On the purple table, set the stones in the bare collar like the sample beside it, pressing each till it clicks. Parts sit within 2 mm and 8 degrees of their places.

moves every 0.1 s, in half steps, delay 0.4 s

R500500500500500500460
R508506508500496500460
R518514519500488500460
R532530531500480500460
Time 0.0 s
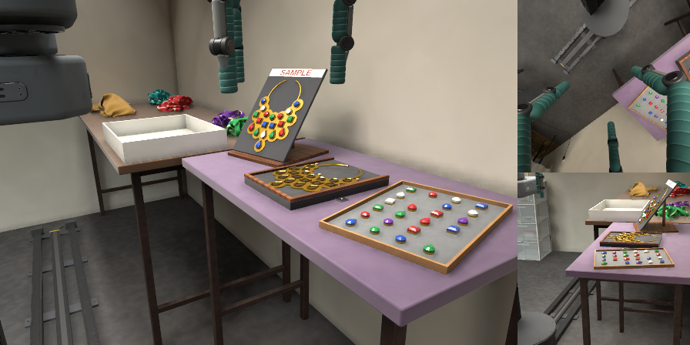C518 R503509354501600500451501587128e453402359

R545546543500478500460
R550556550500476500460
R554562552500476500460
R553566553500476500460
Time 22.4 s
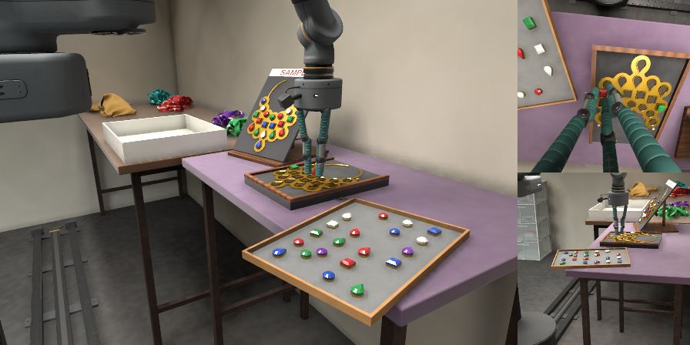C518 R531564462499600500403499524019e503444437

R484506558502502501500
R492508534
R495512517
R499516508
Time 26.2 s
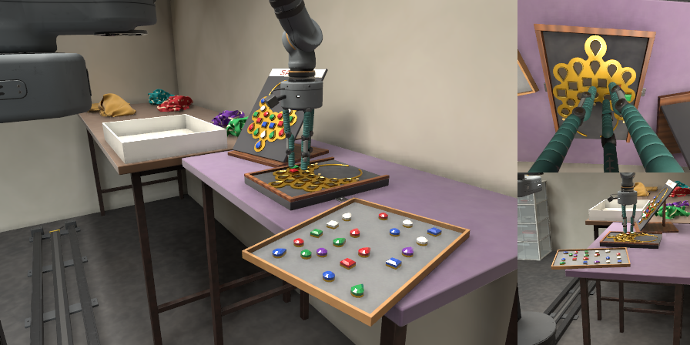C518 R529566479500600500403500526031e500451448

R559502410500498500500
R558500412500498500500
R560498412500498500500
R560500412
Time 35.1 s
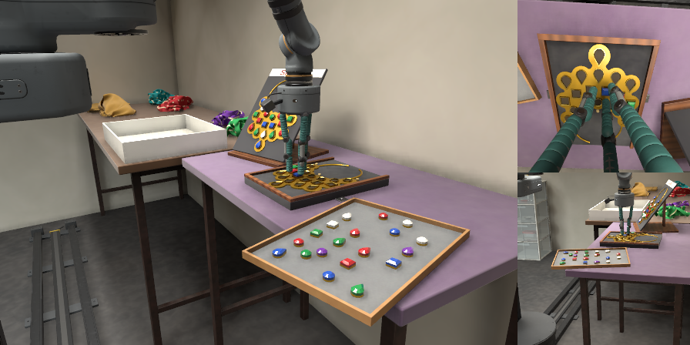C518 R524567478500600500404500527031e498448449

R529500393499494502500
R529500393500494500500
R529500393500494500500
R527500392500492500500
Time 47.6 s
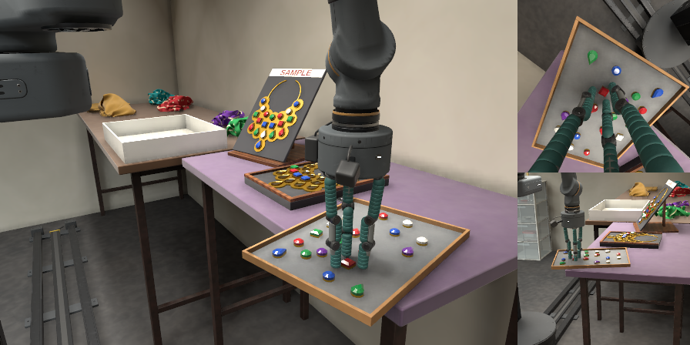C518 R533576383500600500409500458030e514446381

hold
R500500500500500500493
R500500500500500500504
hold
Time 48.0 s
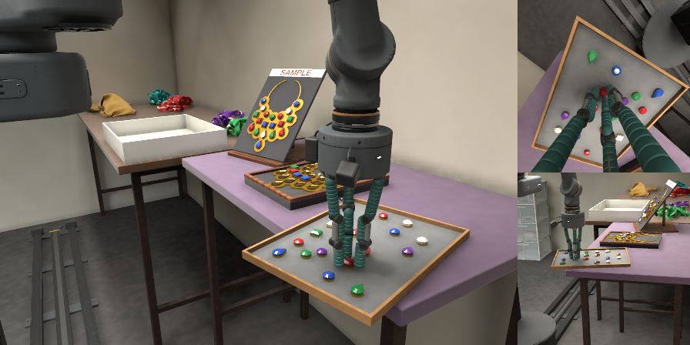C518 R533576383500600500409500458020e514446381

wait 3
R499478502
R499454508
R499450528500502500500
R500458550499504502500
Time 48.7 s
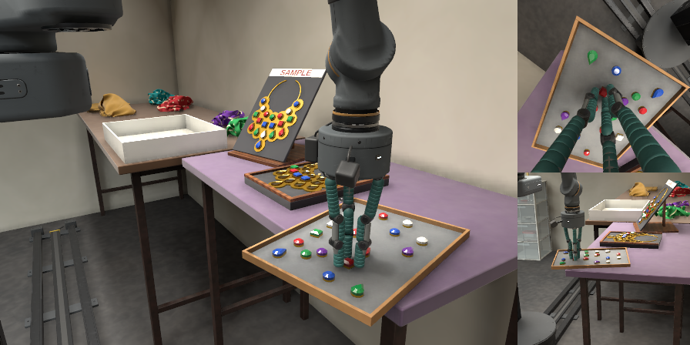C518 R533576383500600500409500458019e514446381

R503472580499504502500
R502482601500506500500
R501492609500506500500
R503498610500506500500
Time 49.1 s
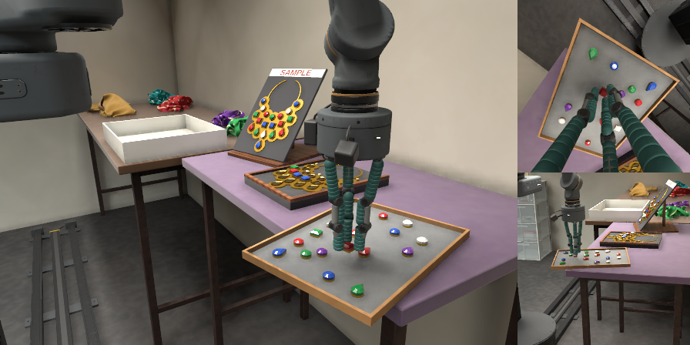C518 R533568385501600500409501459019e511440382

R503500610500506500500
R503500610500506500500
R501500609500506500500
R501500609501506498500
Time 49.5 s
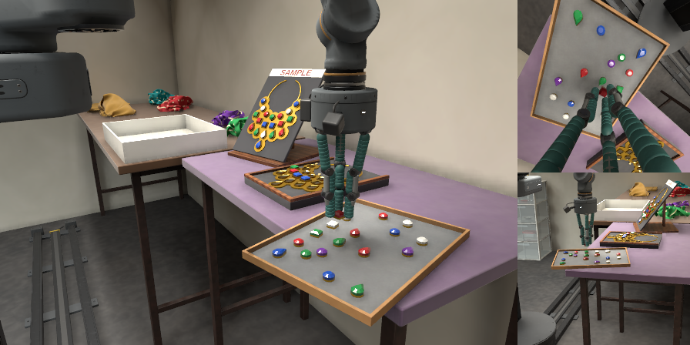C518 R533564405500600500407500463019e509437398

R503500610503506499500
R503502610502506501500
R503502610500506500500
R501502607501506498500
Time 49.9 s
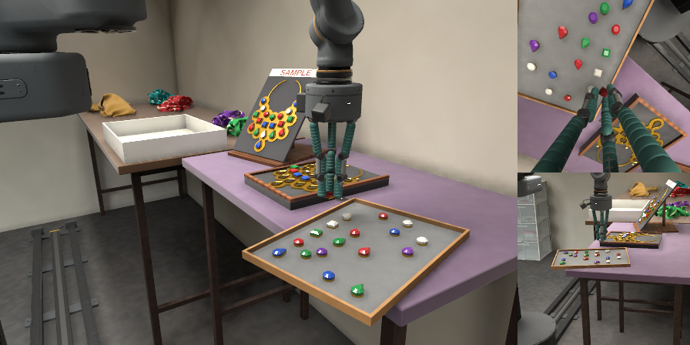C518 R533564432500600499405499468019e506440420

R500502590501506498500
R500504565501506498500
R501510538503504499500
R501514518503504499500
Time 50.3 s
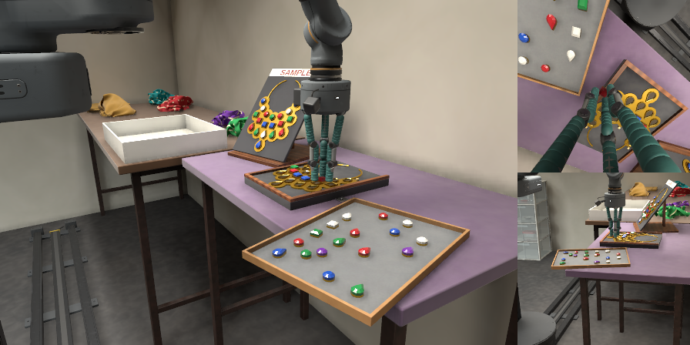C518 R534564456499600499404499472019e504445436

R502516505
R501514503
R500510500
hold
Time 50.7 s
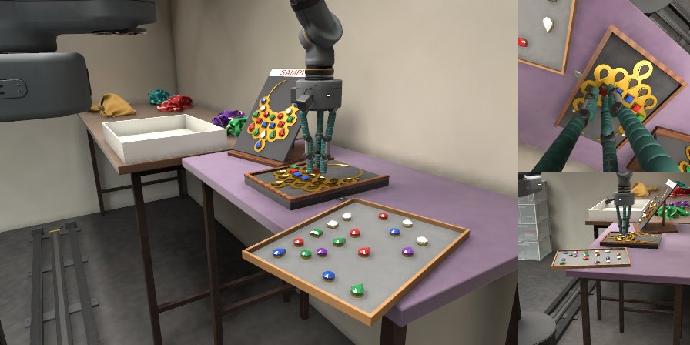C518 R534566468500600499403500476019e502450442

hold
hold
R500506500
R501512498
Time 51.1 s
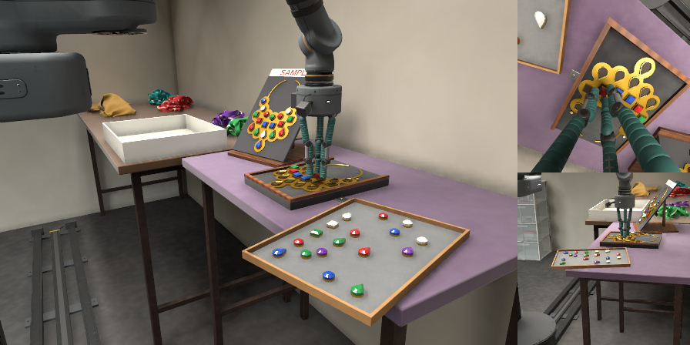C518 R534568469500600500403500477019e503451443

R503516499
R502516501
R500518500
R500520500
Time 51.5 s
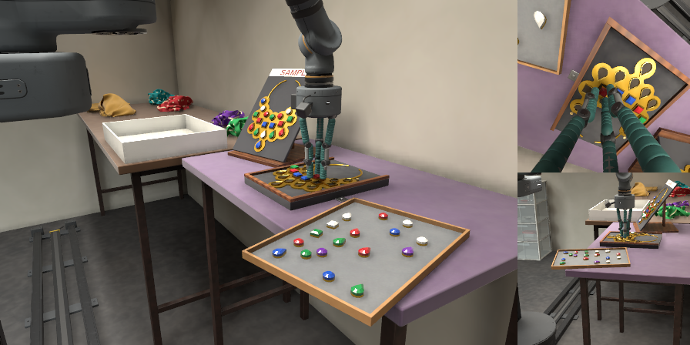C518 R534569469500600500403500477019e503452443

hold
R500520500
hold
hold
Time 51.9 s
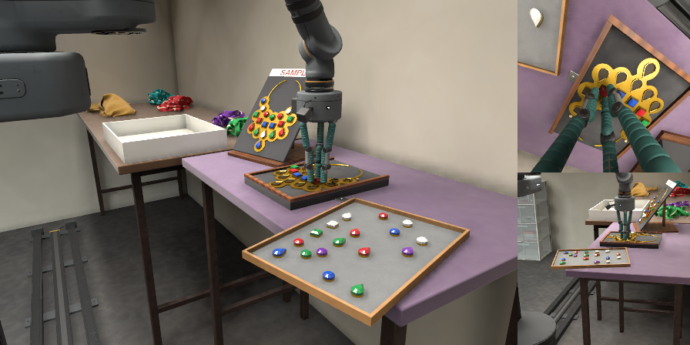C518 R534571468501600500403501477019e504454443

R500510500497500501509
R500502500497500501510
R500500500500500500506
hold
hold
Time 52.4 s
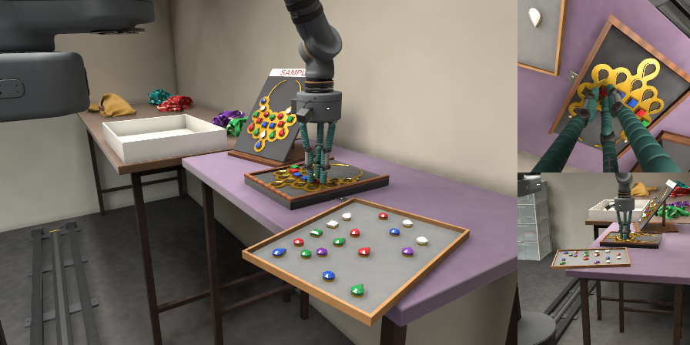C518 R534571468500600500403500477020e504454443

hold
hold
R499488497
R499478493500500500505
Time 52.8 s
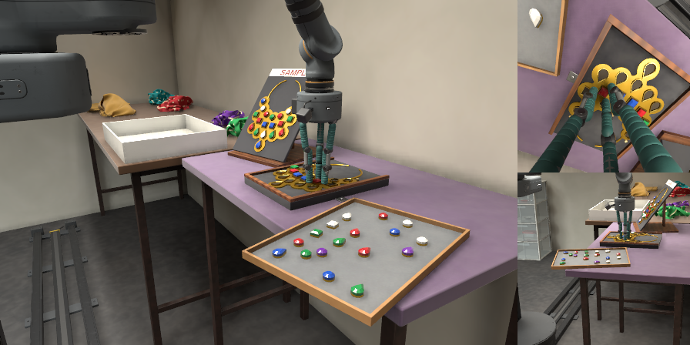C518 R534571468500600500403500477026e503454443

R497476477500494500500
R493482456499488502500
R489486430500484500500
R484490410500484500500
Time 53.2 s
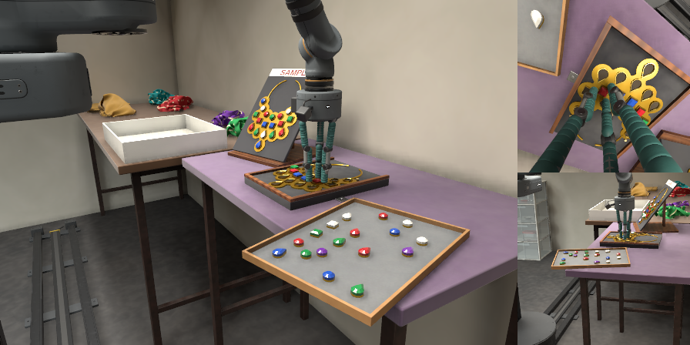C518 R534569468501600500403501477027e503451442

R484494401499484502500
R485500400499482502500e506478431
R484506401499482502500
R484508401499482502500
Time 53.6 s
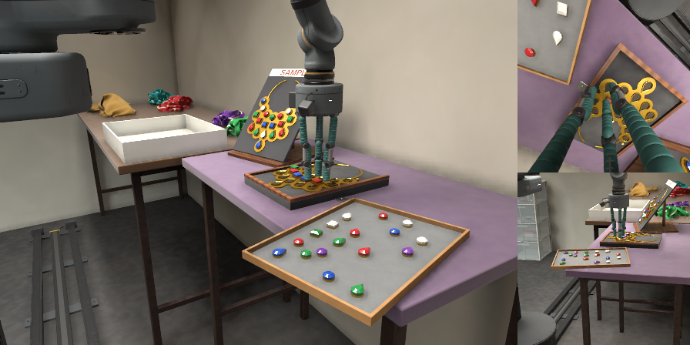C518 R532566457501600500405501468031e503446437

R484514401500482500500
R485518404500484500500
R485520413499484502500
R488518427499482502500
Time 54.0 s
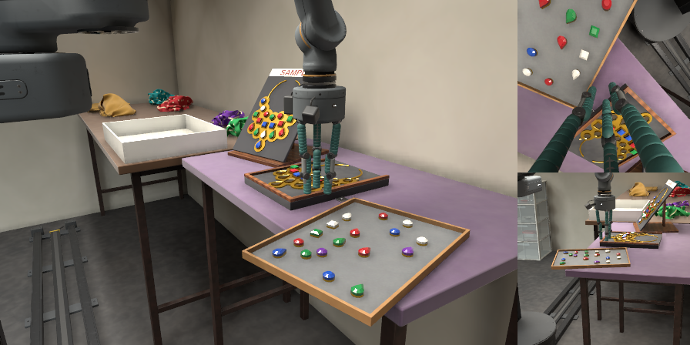C518 R529566435500600500410500456031e505441422

R491514450499484502500
R494508469500486500500
R498504484
R499502493498496499500
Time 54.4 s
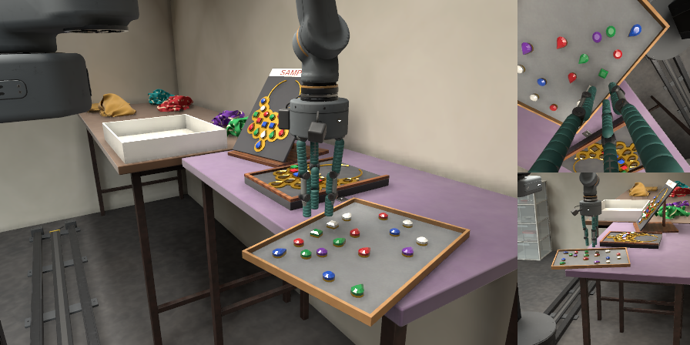C518 R525571414500600500418500443031e508441406

hold
hold
hold
hold
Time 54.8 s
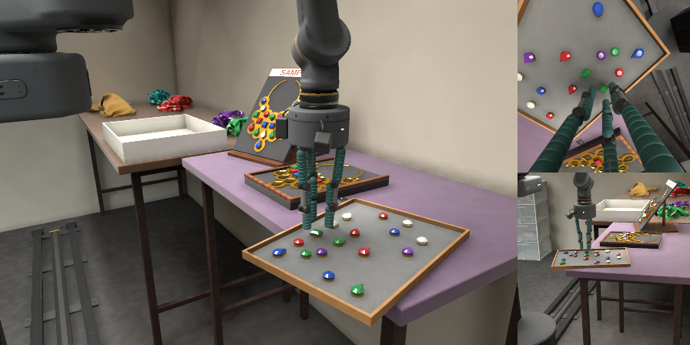C518 R524572409500600500422500438031e509441403

hold
R501510503
R501520503
R500520500
R500514500
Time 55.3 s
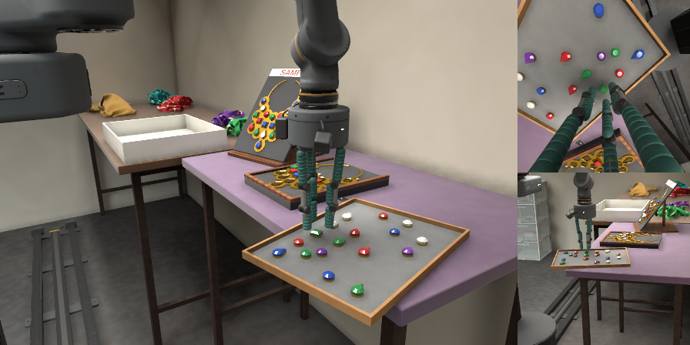C518 R524572409500600500422500438031e509441403

hold
hold
hold
R500500500500500500484
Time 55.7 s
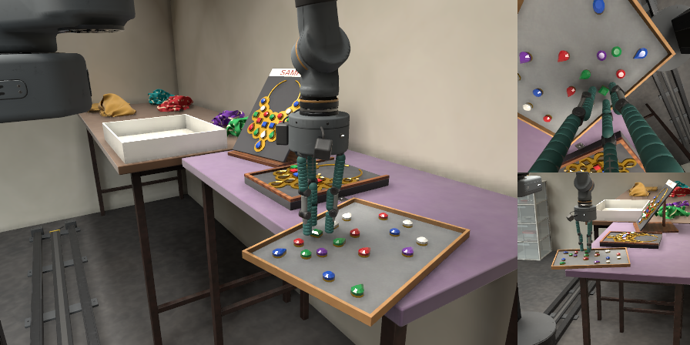C518 R525575410500600500422500437031e510445404

hold
hold
hold
hold
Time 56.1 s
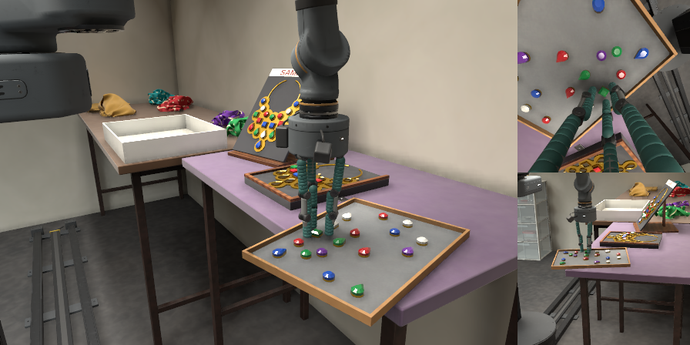C518 R525576410500600500422500438030e510445404

hold
R500500500500500500493
hold
hold
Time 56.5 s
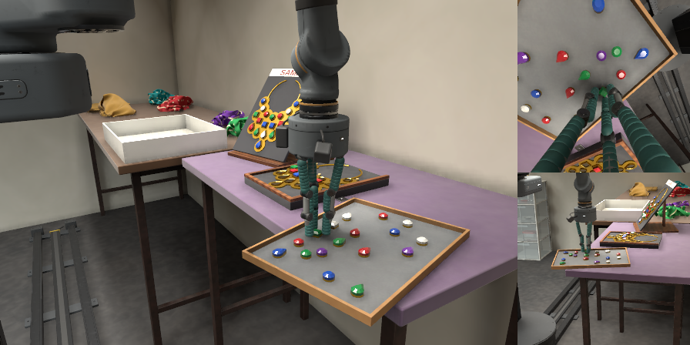C518 R525576410500600500422500438020e510445404

hold
hold
hold
R501476503
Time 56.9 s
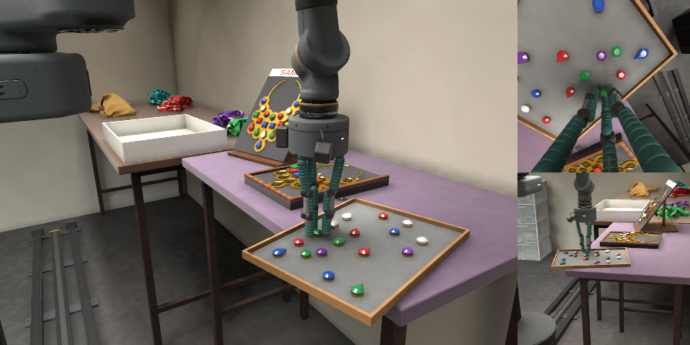C518 R525576410500600500422500438019e510445404

R503454508
R505450524499506502500
R511460544499512502500
R522472570500516500500
R529482589500518500500
R531490599500520500500
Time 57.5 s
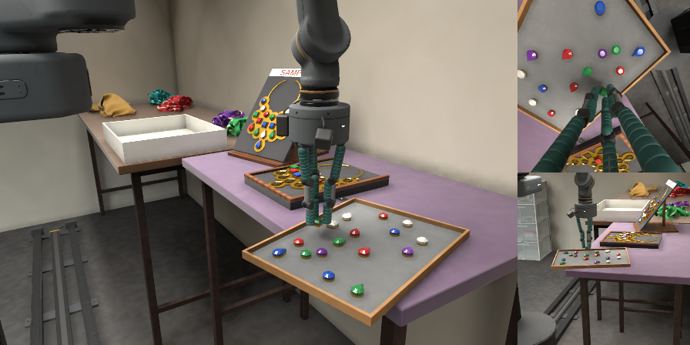C518 R525568412500600500421500439019e507439405

R531498600500520500500
R530502598501518498500
R531502599501518498500
R531500599501518498500
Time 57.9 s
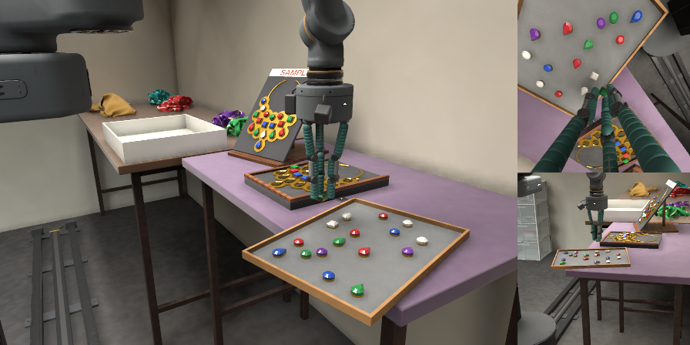C518 R531563430500600500413499450019e506438416

R530502596501518498500
R525504578501518498500
R517506557501518498500
R512508533501516498500
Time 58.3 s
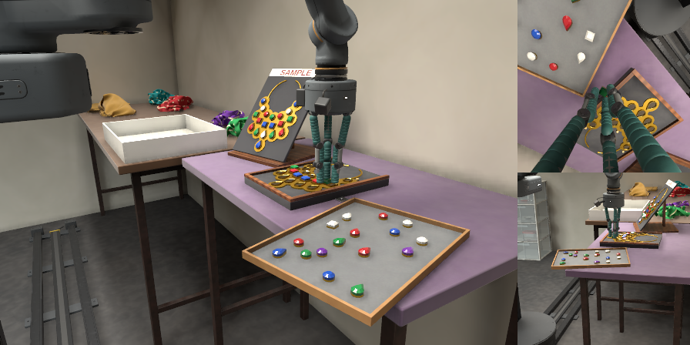C518 R537564451499600499407499463019e506445430

R505512518501512498500
R503516508
R502516501
R501510498
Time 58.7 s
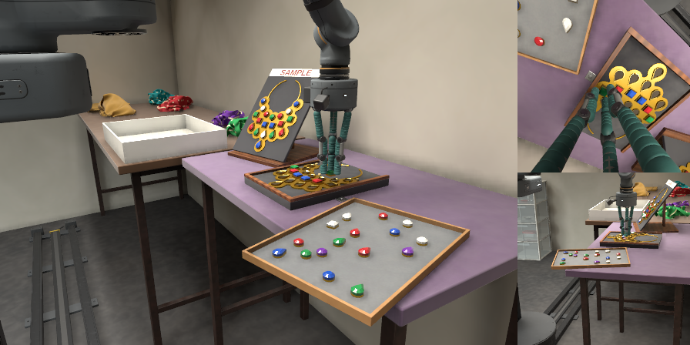C518 R541565464500600499403500475019e506452439

hold
hold
hold
R500506500
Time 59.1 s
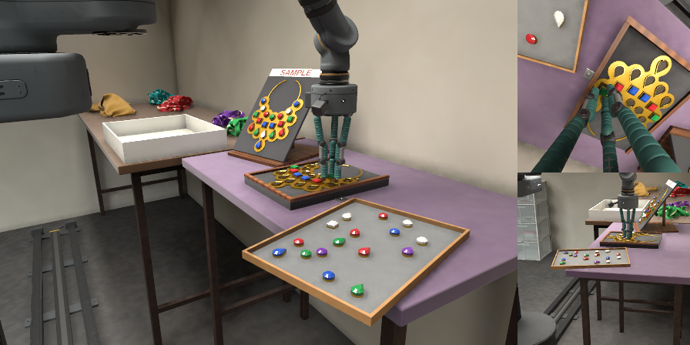C518 R542568465500600500403500478019e506454440

R501514498
R500518500
R500516500
R500516500
R500520500
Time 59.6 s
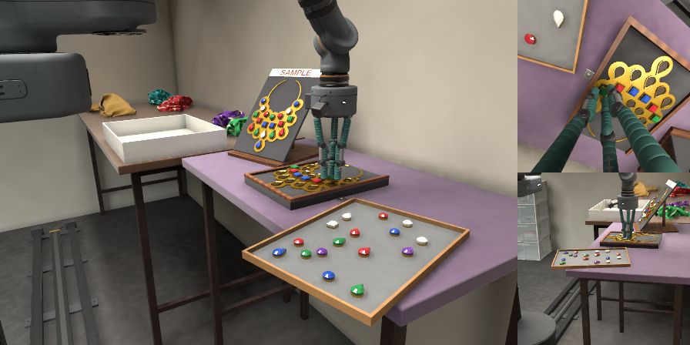C518 R542569465500600499403500478019e506455440

R500522500
hold
hold
R500510500499500502508
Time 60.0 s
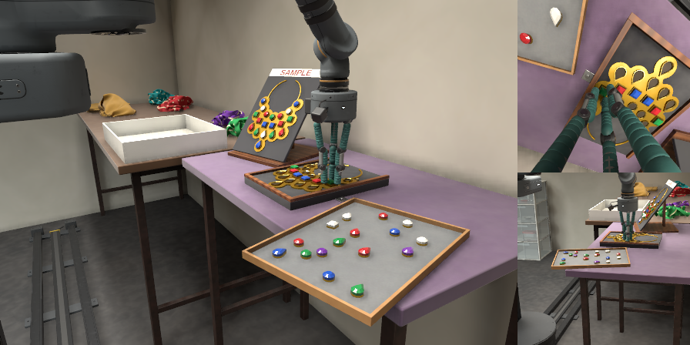C518 R542571465501600500403501478019e507457440

R500502500499500502510
R500500500500500500506
hold
R498498499500500500500
hold
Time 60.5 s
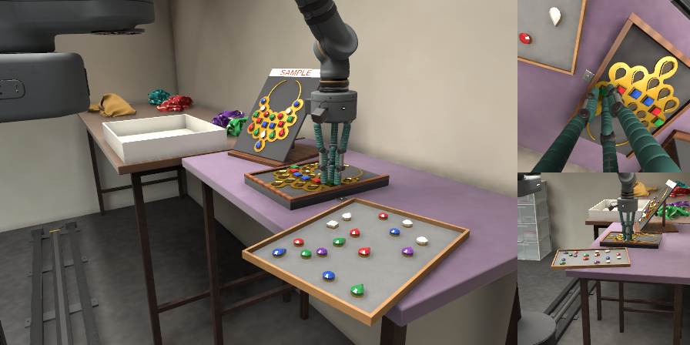C518 R542571465500600500402500478019e507457440

R502500501
hold
hold
hold
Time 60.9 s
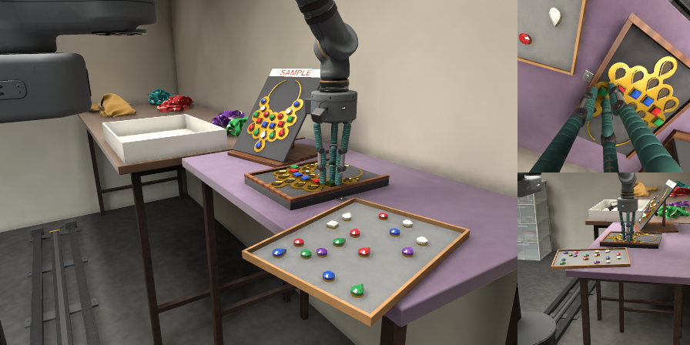C518 R541571465500600500402500478026e507457440

hold
R499490497
R499480493500500500503
R495478476500502500500
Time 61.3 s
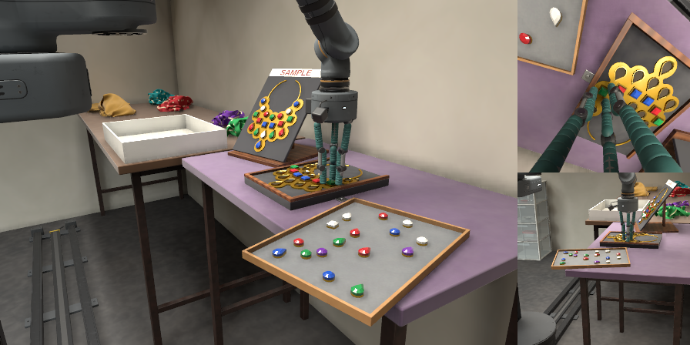C518 R542571465500600500402500478026e507457440

R491482455500506500500
R487486429500506500500
R482490411500506500500
R481496403499508502500
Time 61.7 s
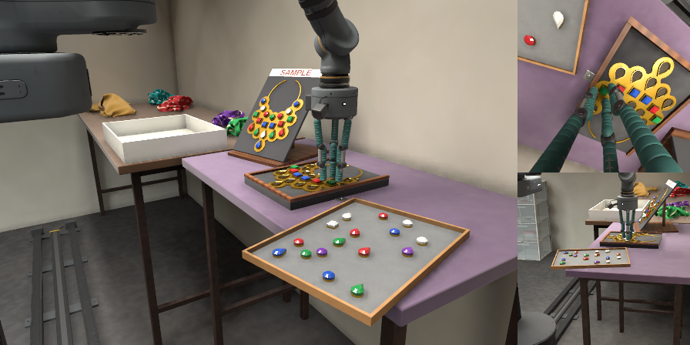C518 R541568463500600500402500478029e507453438

R481500403499508502500
R481500403499508502500
R479500402499508502500
R479500402500506500500
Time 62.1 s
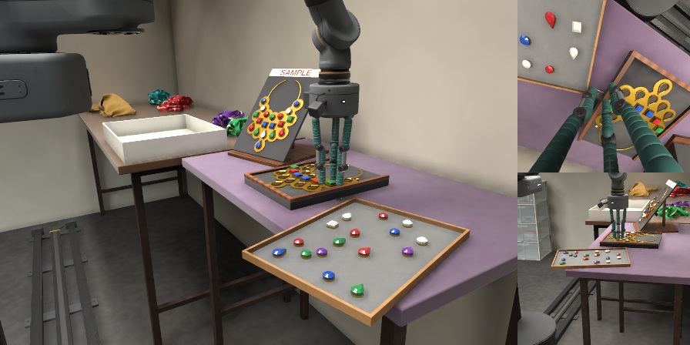C518 R538566448501600500402501483029e507446430

R481500403500506500500
R481500403499508502500
R481500403499508502500e501490426
R479504402499508502500e498496423
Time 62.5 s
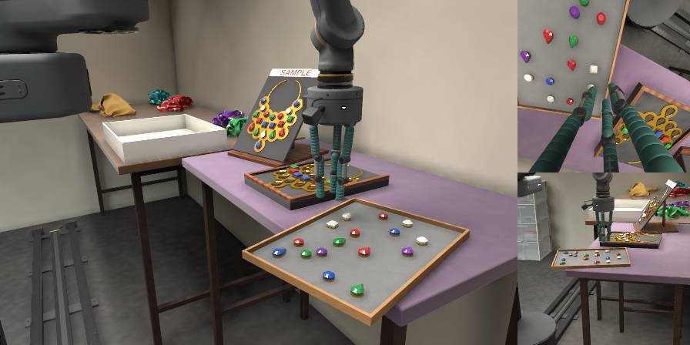C518 R534566424501600500401501489029e509439412

R479508402500506500500
R481514403500506500500
R482520405500508500500
R485520415497508501500
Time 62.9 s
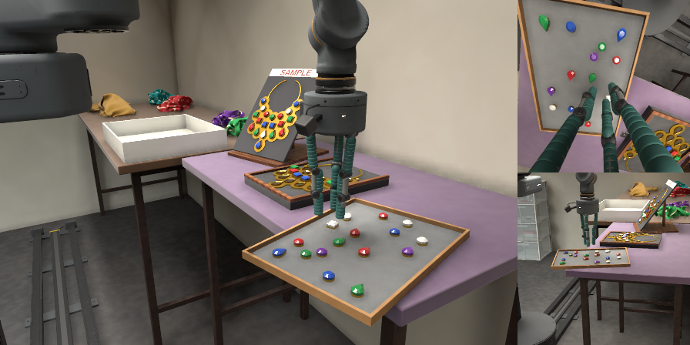C518 R529566402500600500400500495029e509437396

R485518428497508501500
R489514450500506500500
R494508469500506500500
R498504484
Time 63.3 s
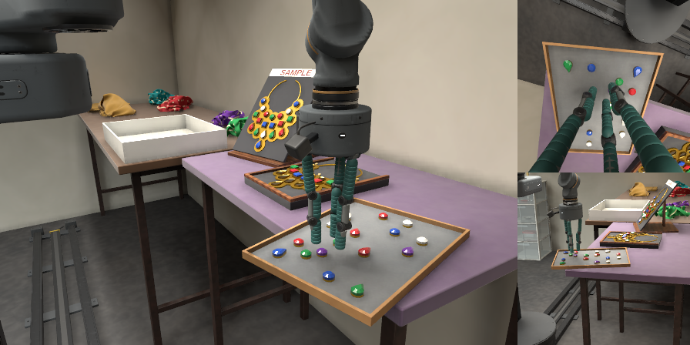C518 R526570382500600500400500500029e510439381

R501502494
hold
hold
hold
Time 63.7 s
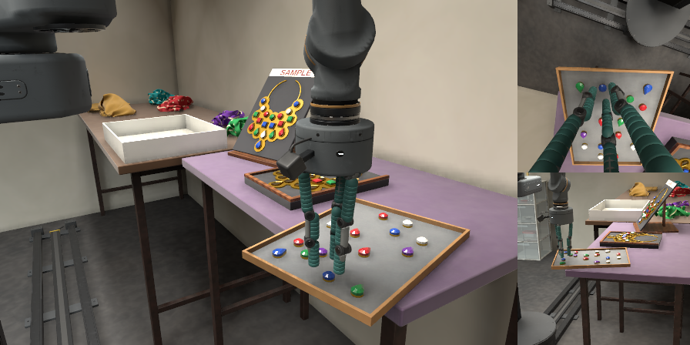C518 R524572374500600500400500504029e511440374

hold
hold
R500510500
R498520499
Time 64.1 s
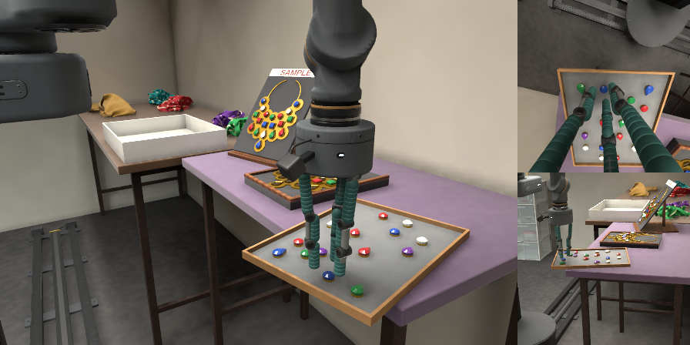C518 R524572374500600500400500504029e511441374

R498520499
R500512500
R500504500
hold
R500502500500500500482
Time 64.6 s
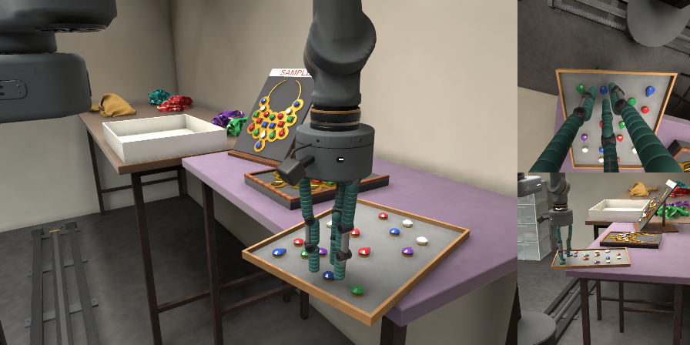C518 R524575374500600500400500504029e512443374

R500502500
hold
hold
hold
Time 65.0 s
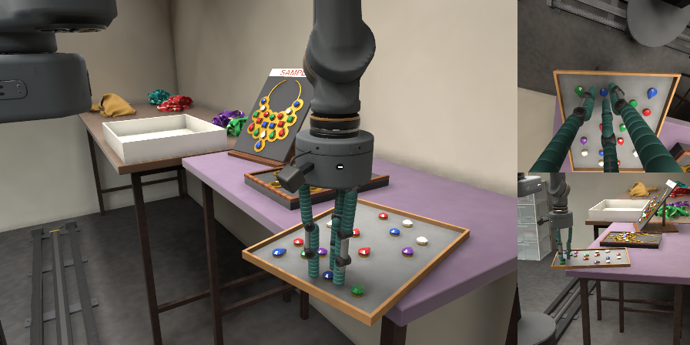C518 R524576374500600500400500504029e512444374

hold
R500500500500500500493
hold
hold
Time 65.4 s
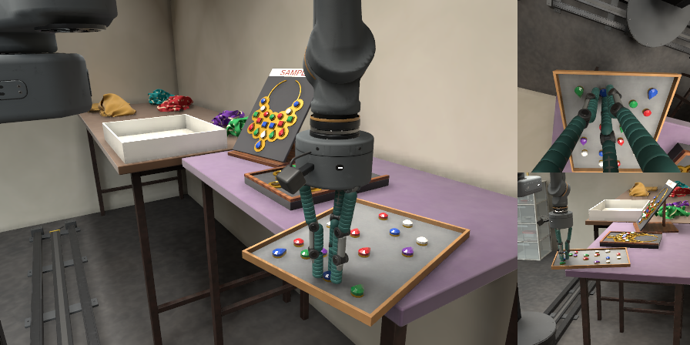C518 R524576374500600500400500504017e512444374

hold
hold
hold
R501476503
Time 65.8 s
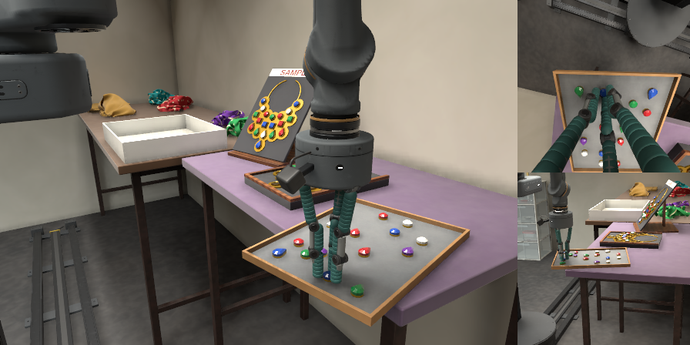C518 R524576374500600500400500504016e512444374

R501454507
R507450525500502500500
R511460544500504500500
R522472570499506502500
R528482591499506502500
R530492598500506500500
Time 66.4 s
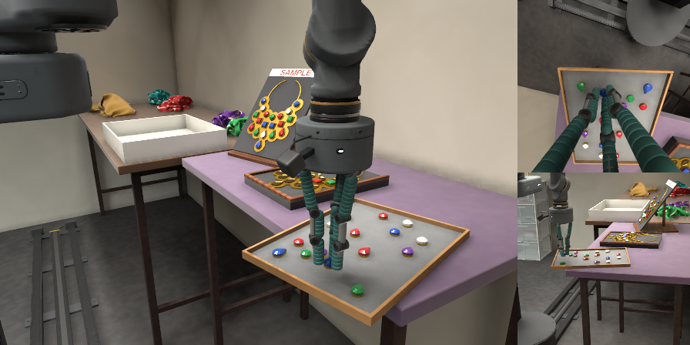C518 R524568376500600500400500505016e509437376

R530498598501506498500
R530500598501506498500
R530500598500506500500
R530500598502506501500
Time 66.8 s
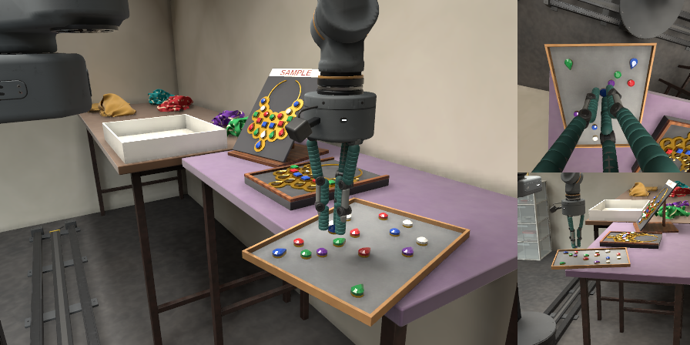C518 R530564394500600499400500509016e509435390

R530500598503506499500
R528500597501506498500
R530500598501506498500
R530500598501506498500
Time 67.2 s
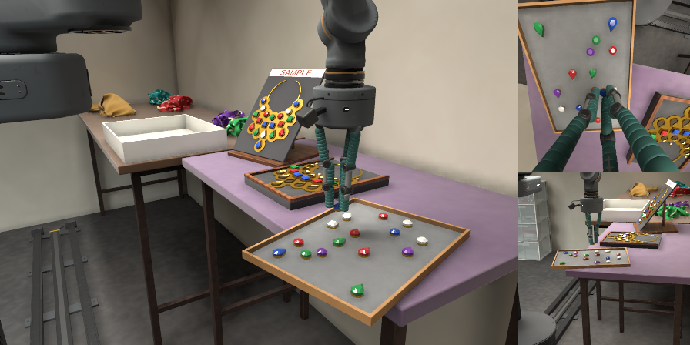C518 R536564415499600499401499514016e510438406

R530500598501506498500
R530500598501506498500
R530502598501506498500
R530502598501506498500
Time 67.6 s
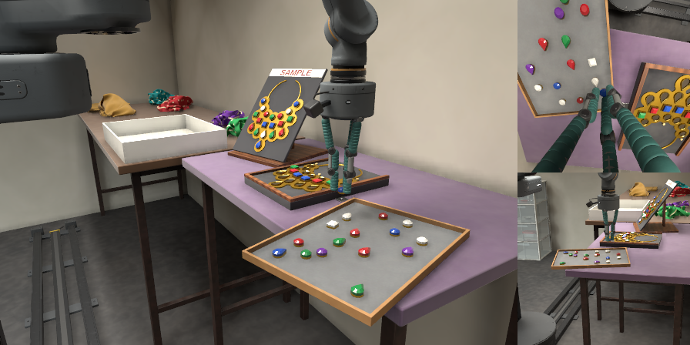C518 R542564436500600500402500518016e510444420

R529502595501506498500
R524502580501504498500
R520506559501504498500
R514508534503504499500
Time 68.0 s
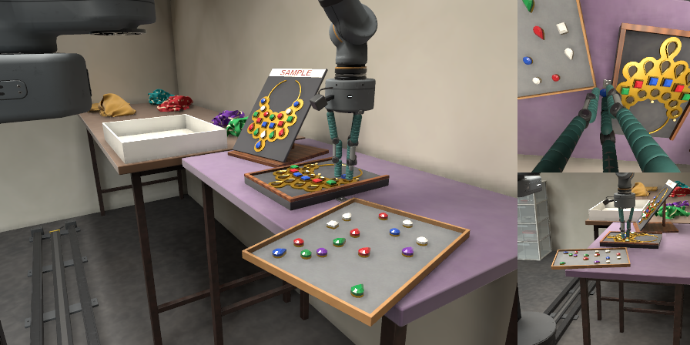C518 R548564457500600500403500523016e510453434

R507512518503504499500
R504516506
R501516503
R502510501
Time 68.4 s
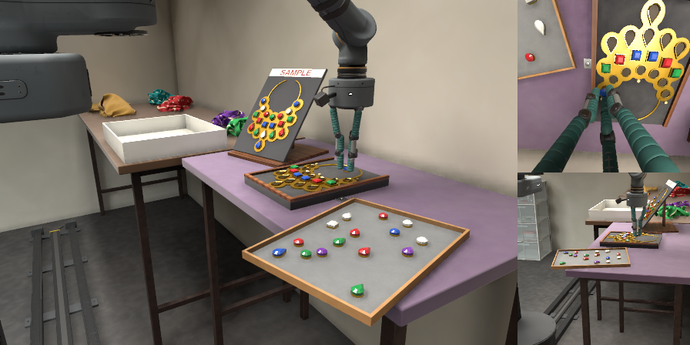C518 R552565471500600500404500526016e509463442

hold
hold
hold
R501506498
